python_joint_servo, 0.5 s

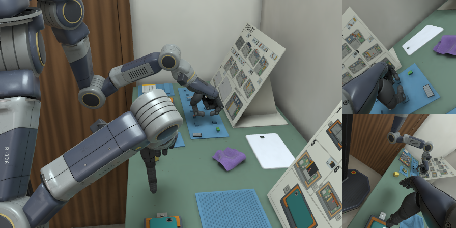R joints 83 33 -74 116 80 -105 -62, 318 -185 115, 0 9 -100, 3 100 9, 96, tips 15 -12 123, 21 106 124, 4 106 125, -13 107 122, -28 104 102. L joints 48 19 -58 103 8 -76 14, 505 196 43, 2 0 -100, -100 1 -2, 6, tips 18 -32 107, 18 -62 108, 6 -44 74, -10 -40 66, -21 -39 60. Torso joints 582. Base. Camera 324 -816 559, 5 90 -44, 100 -7 -3
right.servo_j([1.441, 0.583, -1.299, 2.021, 1.402, -1.827, -1.075])
right.gripper.move(0.096)
right.move_thumb(0.015, -0.012, 0.123)
right.move_index(0.021, 0.106, 0.124)
right.move_middle(0.004, 0.106, 0.125)
right.move_ring(-0.013, 0.107, 0.122)
right.move_little(-0.028, 0.104, 0.102)
left.servo_j([0.835, 0.336, -1.004, 1.797, 0.142, -1.320, 0.244])
left.gripper.move(0.006)
left.move_thumb(0.018, -0.032, 0.107)
left.move_index(0.018, -0.062, 0.108)
left.move_middle(0.006, -0.044, 0.074)
left.move_ring(-0.010, -0.040, 0.066)
left.move_little(-0.021, -0.039, 0.060)
torso.move(0.582)
base.move(0.000, 0.000, 0.000)

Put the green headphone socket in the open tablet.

right.servo_j([1.443, 0.582, -1.299, 2.022, 1.402, -1.828, -1.074])
left.servo_j([0.669, 0.436, -0.991, 1.692, 0.125, -1.298, 0.407])
left.move_thumb(0.018, -0.031, 0.107)
